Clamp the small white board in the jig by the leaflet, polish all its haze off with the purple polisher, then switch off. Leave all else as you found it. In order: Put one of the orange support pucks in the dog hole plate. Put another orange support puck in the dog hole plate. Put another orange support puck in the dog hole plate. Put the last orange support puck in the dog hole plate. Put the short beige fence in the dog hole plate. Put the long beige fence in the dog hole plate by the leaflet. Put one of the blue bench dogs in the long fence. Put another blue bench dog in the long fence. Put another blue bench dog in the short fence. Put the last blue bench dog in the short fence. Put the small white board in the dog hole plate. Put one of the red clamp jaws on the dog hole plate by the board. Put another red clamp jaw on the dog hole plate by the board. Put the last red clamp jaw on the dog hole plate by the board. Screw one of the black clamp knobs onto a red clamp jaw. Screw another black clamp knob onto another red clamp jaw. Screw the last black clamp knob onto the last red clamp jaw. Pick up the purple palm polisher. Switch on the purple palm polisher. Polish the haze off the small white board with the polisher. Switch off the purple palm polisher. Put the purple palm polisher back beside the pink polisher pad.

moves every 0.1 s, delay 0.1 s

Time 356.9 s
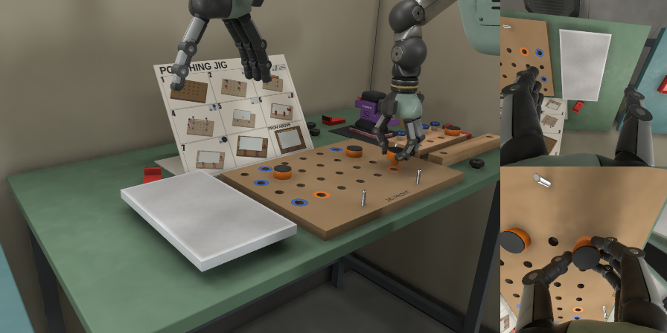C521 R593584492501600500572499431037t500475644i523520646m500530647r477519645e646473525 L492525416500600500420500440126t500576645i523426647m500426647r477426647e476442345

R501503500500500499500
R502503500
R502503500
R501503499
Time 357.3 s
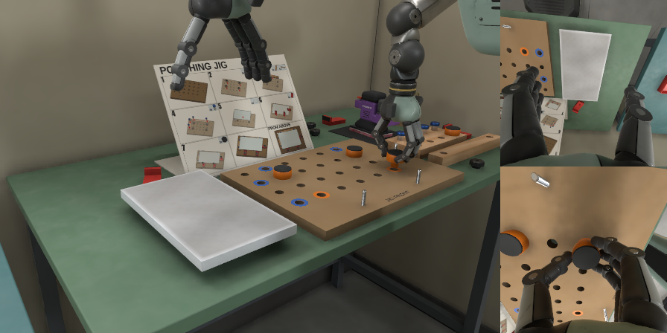C521 R593586493502600500572499431037t500475644i523520646m500530647r477519645e646474525 L491525416500600500420500440126t500576645i523426647m500426647r477426647e476442345

R500502498
R500502498
R501502499
R501502500
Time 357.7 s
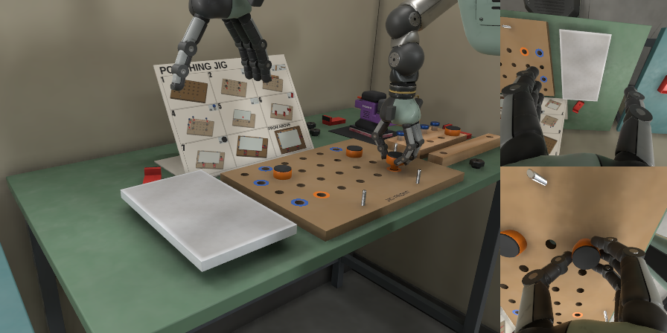C521 R593587492502600500572499431037t500475644i523520646m500530647r477519645e645475524 L492525416500600500420500440126t500576645i523426647m500426647r477426647e476442345

R501503500
R502504500
R502504500
R501504500
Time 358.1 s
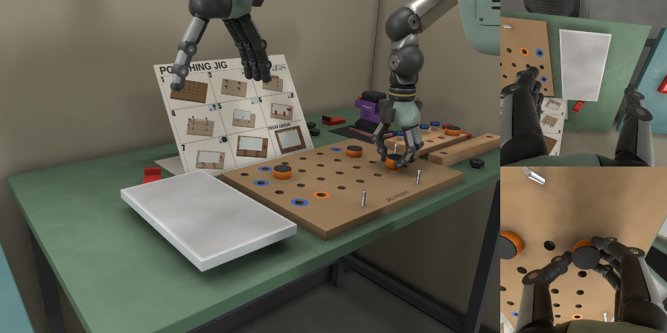C521 R593588492502600500572499431037t500475644i523520646m500530647r477519645e645476524 L492525416500600500420500440126t500576645i523426647m500426647r477426647e476442345

R501504500
R501504500
R501504500t500518494m500480494
R501504500
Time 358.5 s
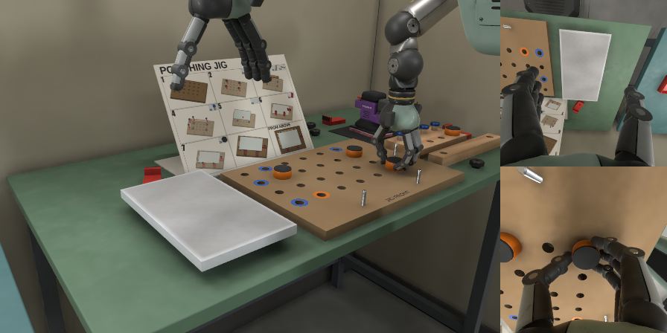C521 R593590492502600500572499431037t500475644i523520646m500530647r477519645e645477524 L491525416500600500420500440126t500576645i523426647m500426647r477426647e476442345

R501503500
hold
hold
R501500500
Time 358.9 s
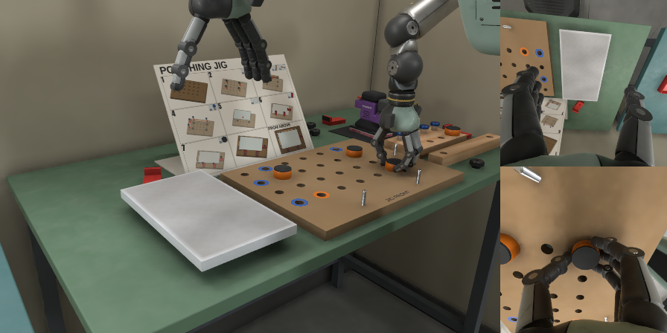C521 R593591492502600500572499431037t500475644i523519646m500530646r477518645e644477524 L492525415500600500420500440126t500576645i523426647m500426647r477426647e476442345

hold
R501500500
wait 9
Rt500515495i500494498m500485496r500497499
Rt500506499i500498500m500494499r500499500
Rt500499500i500501500m500500501r500501500
Rm500501500
Rt500499500i500501500r500501500
Ri500501500m500501500r500501500
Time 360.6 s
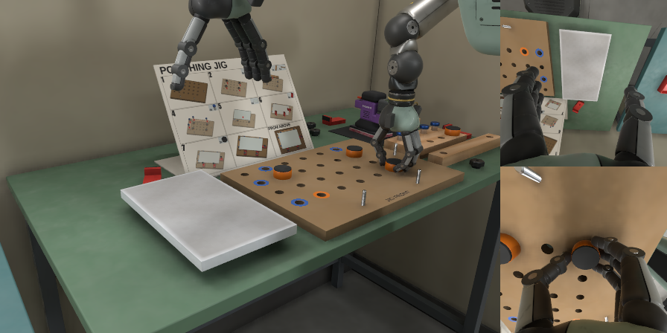C521 R593591492502600500572499431042t500473645i523521646m500532647r477520645e645477524 L492525416500600500420500440126t500576645i523426647m500426647r477426647e476442345

Rt500498500i500503500m500502500r500503500
Rt500493500i500509500m500506500r500510501
Rt500488500i500517500m500511500r500517501
R501499499t500490500i500514500m500512499
Rt500494500i500508500m500510499r500508501
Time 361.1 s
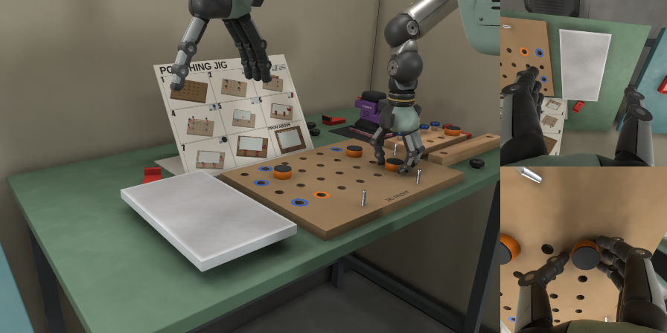C521 R593591492502600500572499431061t500463645i523535646m500542647r477535646e645477524 L492525416500600500420500440126t500576645i523426647m500426647r477426647e476442345

Rm500503499
R502498501t500499500i500501500m500498500r500501500
R505488506500503500500t500499500m500496500r500501500
R511477514500506500500m500495500
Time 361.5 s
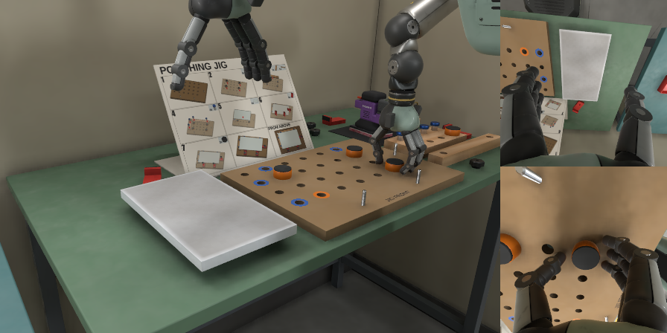C521 R594587494502600500570499429062t500462645i523536646m500542646r477536646e646476524 L491525416500600500420500440126t500576645i523426647m500426647r477426647e476442345

R521472529500512500500m500496500
R530474542500518500500m500496500
R535475549500522500500
R536476551500522500500e549483492
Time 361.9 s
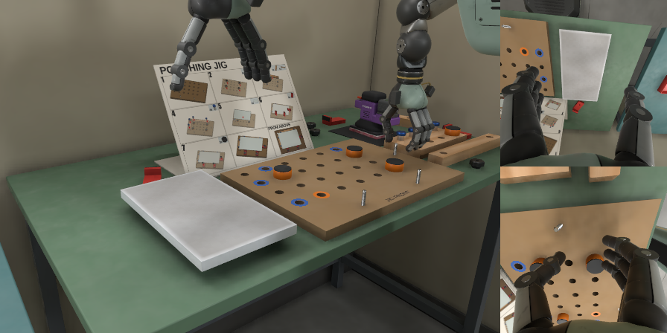C521 R607576512502600500548499412059t500462645i523537646m500538646r477536646e666468524 L492525416500600500420500440126t500576645i523426647m500426647r477426647e476442345

R536476550500522500500
R536477550501522500500
R538482548501522500500
R542487547500523500500
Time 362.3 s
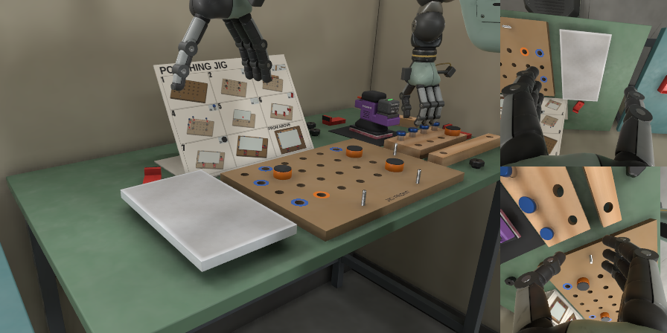C521 R623568534501600500517499401058t500462645i523537646m500538646r477536646e684464518 L492525416500600500420500440126t500576645i523426647m500426647r477426647e476441346

R547497543500523500500
R550506539501522500500
R553513535501522500500
R552515531501521500500
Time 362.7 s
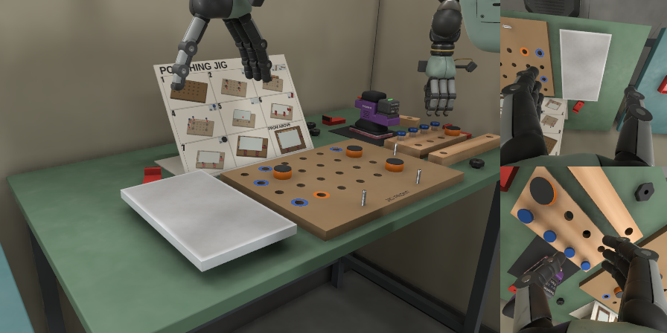C521 R642570550501600499487499401058t500462645i523537646m500538646r477536646e696466512 L492524416500600500420500440126t500576645i523426647m500426647r477426647e476441345

R546514526501519500500
R537512522501515500500e506501497
R528509516501511500500
R519505511500508500500
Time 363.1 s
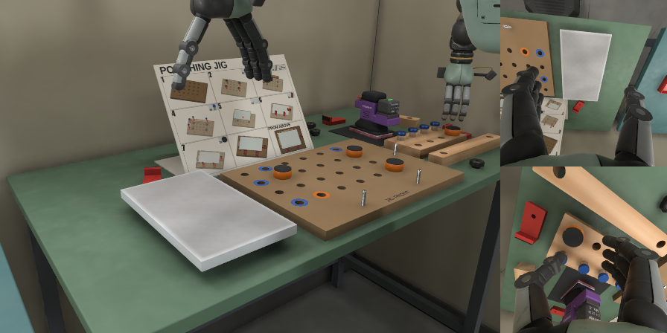C521 R659576560500600500465500406058t500462645i523537646m500538646r477536646e700468510 L492524416500600500420500440126t500576645i523426647m500426647r477426647e476442345

R511503505500505500500
R505501502
R502499500501501500500
R500499499
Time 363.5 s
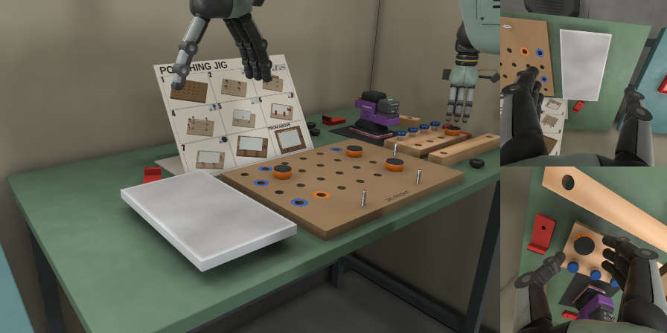C521 R662577562500600500460500408058t500462645i523537646m500538646r477536646e701468510 L492524416500600500420500440126t500576645i523426647m500426647r477426647e476442346

hold
hold
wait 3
R499498498
hold
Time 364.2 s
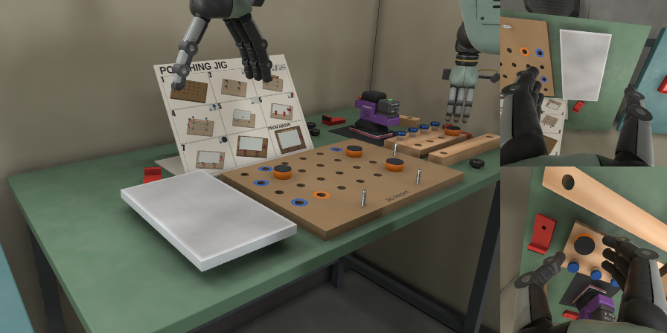C521 R662577562500600500460500408058t500462645i523537646m500538646r477536646e701468510 L492524416500600500420500440126t500576645i523426647m500426647r477426647e476442346

hold
hold
R500509500
R499519501
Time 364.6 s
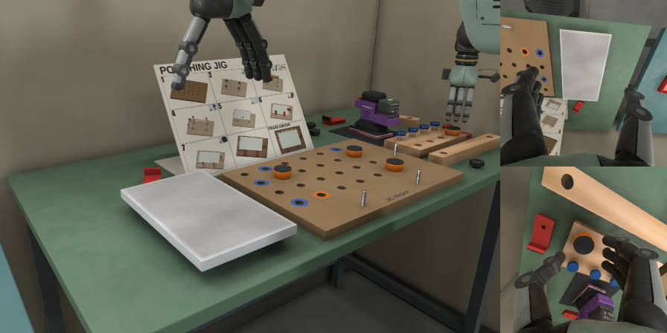C521 R662580562500600500460500408058t500462645i523537646m500538646r477536646e700469510 L492524416500600500420500440126t500576645i523426647m500426647r477426647e476442346

R499521500
R500518500
R500515499
R501511499
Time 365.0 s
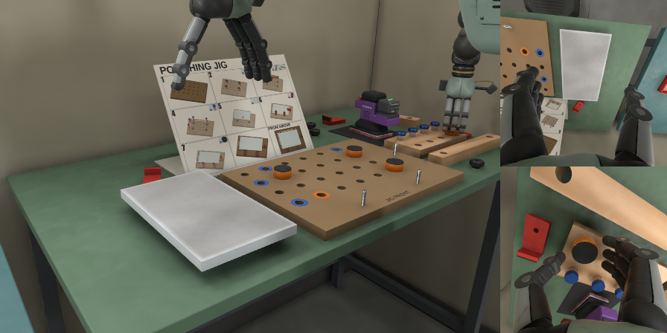C521 R661587562500600500460500408058t500462645i523537646m500538646r477536646e696471512 L492525416500600500420500440126t500576645i523426647m500426647r477426647e476442346

R501506498
hold
hold
Rt500502500i500499500m500499500r500498500
Rt500505500i500495500m500495500r500495500
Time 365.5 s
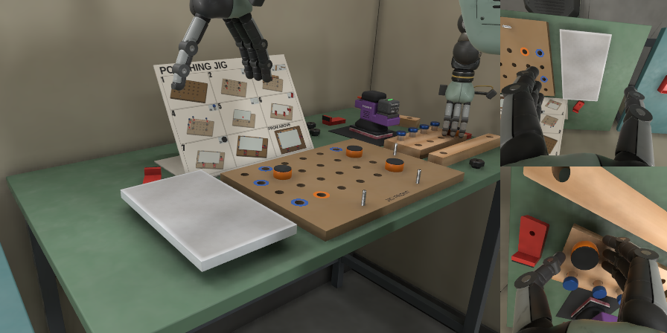C521 R661589562500600500460500408057t500462645i523536646m500537646r477536646e696472512 L492524416500600500420500440126t500576645i523426647m500426647r477426647e476442346

Rt500509500i500492500m500492500r500492500
Rt500511500i500489500m500489500r500489500
Rt500512500i500489500m500489500r500488500
Rt500501500i500500501m500500501r500500501
